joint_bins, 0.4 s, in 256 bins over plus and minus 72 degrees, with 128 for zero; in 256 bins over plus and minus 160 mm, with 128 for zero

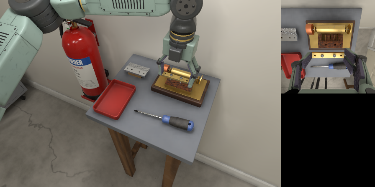R joints 11 109 90 86 71 92 -74, 541 -461 107, 0 0 -100, -39 -92 0, 92. Torso joints 615. Base. Camera 116 -397 547, 62 8 -78, 7 -100 -5

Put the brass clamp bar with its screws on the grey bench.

118 125 130 153 131 119 116 174 128 128 128 128
